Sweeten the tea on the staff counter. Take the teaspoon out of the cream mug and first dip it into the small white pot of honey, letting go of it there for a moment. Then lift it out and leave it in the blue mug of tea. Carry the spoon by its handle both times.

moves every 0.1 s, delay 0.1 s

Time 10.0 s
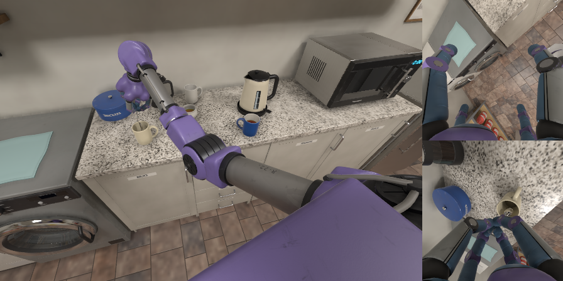C546 R418615414466591522480516403000t500493677i511500678m499510677r492498676 L360567280480590538594507533195t500610679i610500679m500390679r390500679

R501478498r526502481
R500489499t500517489i473500482m502475483r523502484
Rt500513491i478500486m502480487r518502488
hold
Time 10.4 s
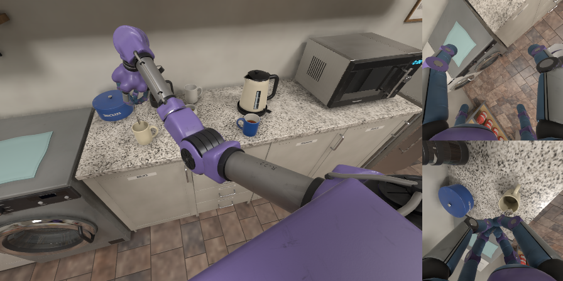C546 R418609414466591522480516403000t500492678i512500678m498511677r492498676 L360567280480590538594507533195t500610679i610500679m500390679r390500679

hold
R508501504500503502500t500514491i477500485m502479486r520502487
R517503509500507504500t500513492i478500486m501480487r518502488
R528507515501511506500
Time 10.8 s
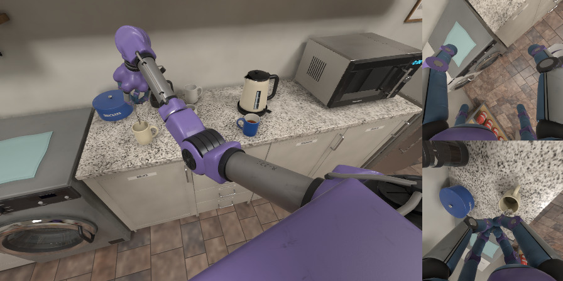C546 R420609415465591523477516404000t500492678i512500678m499511677r492498676 L360567280480590538594507533195t500610679i610500679m500390679r390500679

R535509519501514508500
R540510521501515509500t500515491i477500485m502479486r520502487
R542510523501516510500t500513491i478500485m502480487r518502488
R542510523501516510500t500514491i477500485m502479486r519502487
